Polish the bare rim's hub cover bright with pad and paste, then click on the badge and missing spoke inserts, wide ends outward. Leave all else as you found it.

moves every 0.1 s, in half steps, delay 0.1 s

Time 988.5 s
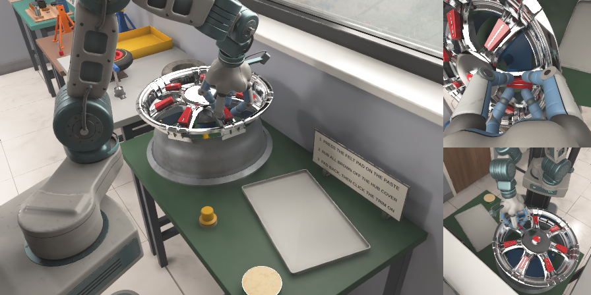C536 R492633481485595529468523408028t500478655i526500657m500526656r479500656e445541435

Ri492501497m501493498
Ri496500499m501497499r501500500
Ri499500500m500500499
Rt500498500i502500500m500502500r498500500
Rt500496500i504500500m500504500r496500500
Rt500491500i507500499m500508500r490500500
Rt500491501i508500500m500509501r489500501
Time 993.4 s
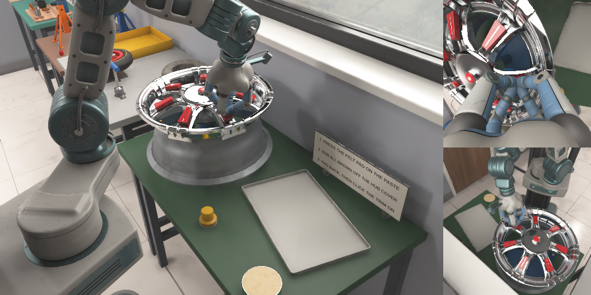C536 R493632479485595529468523408003t500489654i511500654m500511654r489500654e445541435

R507450484495500499500t500467503i534500503m500533503r466500503
R514422476493500495500t500471501i531500502m500532502r469500502
R517408474487500494500t500483500
R516406472483500491500
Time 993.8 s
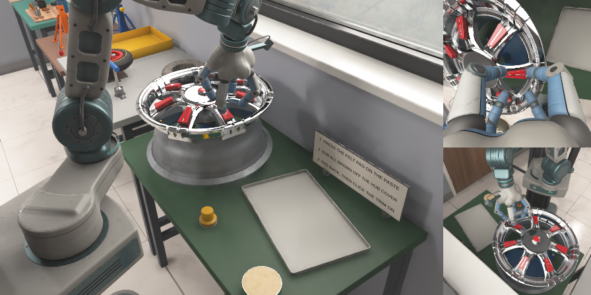C536 R495618475488596524469519407070t500455657i544500657m500544657r456500657e442539433

R513418474483500491500
R509440481487500494500m500501500
R507468489492500498500
hold
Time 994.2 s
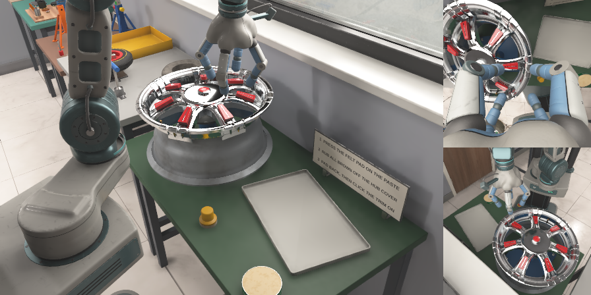C536 R498605470493599514469512406074t500453657i547500657m500547657r453500657e442538431

hold
hold
R500500500
hold
hold
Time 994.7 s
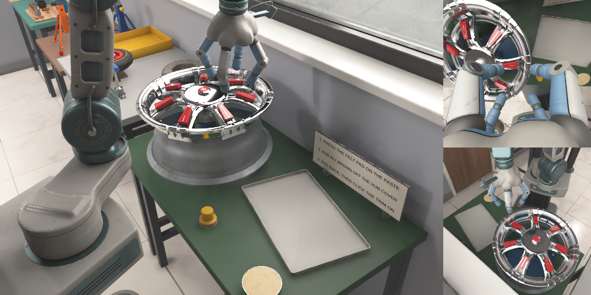C536 R498605470492599514470511405075t500453657i547500657m500547657r453500657e443538431

hold
hold
hold
hold
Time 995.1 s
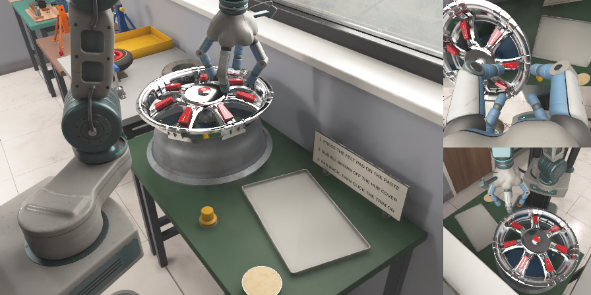C536 R498605470492599514470511405075t500453657i547500657m500547657r453500657e443538431

hold
hold
hold
hold
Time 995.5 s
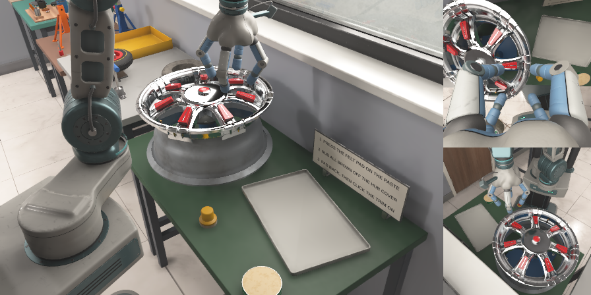C536 R498605470492599514470511405075t500453657i547500657m500547657r453500657e443538431

done
